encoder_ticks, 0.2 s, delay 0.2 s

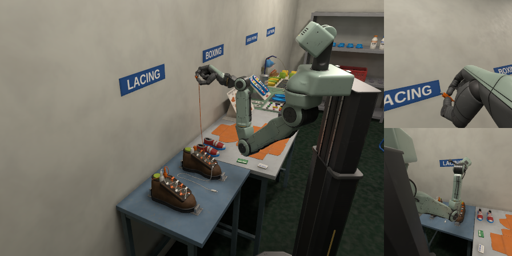R joints 59 38 133 28 -79 43, 517 -414 606, 93 -5 -36, 19 -79 58, 0, tips 23 43 129, 25 67 130, 8 54 75, -14 52 67. Torso joints 654. Base. Camera 508 1066 1002, 2 -90 -43, -100 -2 -1
2714,2483,3562,2367,1151,2532,0,23,43,129,25,67,130,8,54,75,-14,52,67,654,0,0,2048

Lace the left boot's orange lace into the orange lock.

2845,2469,3583,2409,1139,2574,0,24,49,127,27,58,125,8,54,75,-14,52,67,654,0,0,2048
